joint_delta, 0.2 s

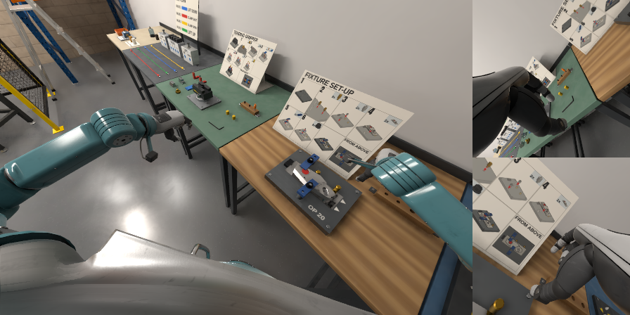R joints 34 47 -41 121 5 -95 79, 499 -317 151, 26 -10 -96, 78 -57 27, 47, tips 15 4 123, 15 89 124, 6 43 74. L joints 7 65 -9 129 38 -49 17, 468 310 191, 41 7 -91, -83 45 -34, 24, tips 15 -20 124, 15 -74 125, 6 -44 74. Torso joints 404. Base. Camera 112 20 574, 60 16 -78, 26 -97 0

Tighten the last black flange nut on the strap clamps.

R419634534555511633504499t500500500i500500500m500500500 L500500500500499499500501t500500500i500500500m500500499 B500500500
